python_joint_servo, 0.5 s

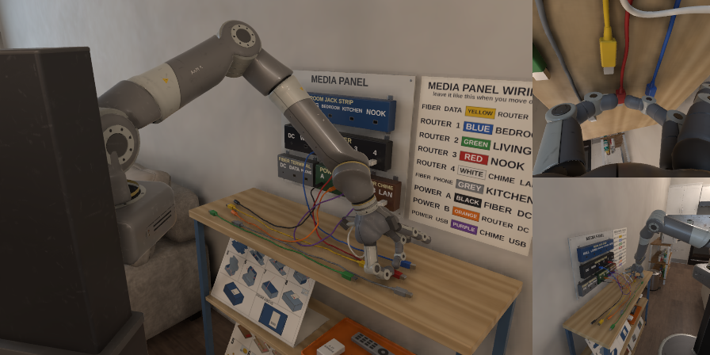R joints 23 64 -39 99 -107 -19 118, 388 -551 16, -1 -42 -91, 82 -53 23, 9, tips 0 -17 158, 30 125 157, 0 15 160, -30 124 157. Torso joints 807. Base. Camera -561 -465 582, 92 23 -33, 23 -97 -3
arm.servo_j([0.395, 1.122, -0.685, 1.731, -1.870, -0.328, 2.055])
arm.gripper.move(0.009)
arm.move_thumb(0.000, -0.017, 0.158)
arm.move_index(0.030, 0.125, 0.157)
arm.move_middle(0.000, 0.015, 0.160)
arm.move_ring(-0.030, 0.124, 0.157)
torso.move(0.807)
base.move(0.000, 0.000, 0.000)

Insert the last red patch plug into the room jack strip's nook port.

arm.servo_j([0.352, 1.177, -0.757, 1.686, -1.917, -0.433, 2.206])
arm.gripper.move(0.010)
arm.move_middle(0.000, 0.016, 0.161)
arm.move_ring(-0.030, 0.125, 0.157)
